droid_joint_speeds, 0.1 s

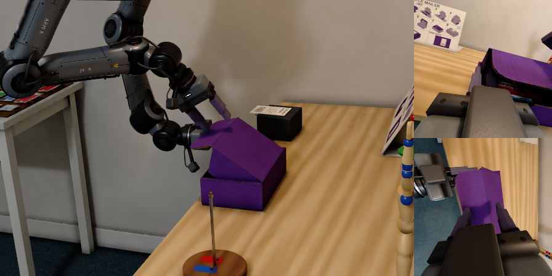R joints -35 13 -48 128 39 -52 -94, 238 -18 176, 48 30 -83, 86 1 50, 58. L joints -33 -4 -32 72 42 49 14, 266 78 97, 100 4 3, 4 -100 6, 12. Torso joints 689. Base. Camera 809 -1534 730, -34 87 -35, 94 35 -5

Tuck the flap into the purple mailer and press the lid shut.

[0.05, -0.01, 0.00, 0.01, -0.01, -0.07, -0.03, 0.38, -0.24, 0.76, -0.08, 0.75, -0.59, -0.46, -0.26, 0.82, -0.003, 0.000, 0.000, 0.00]
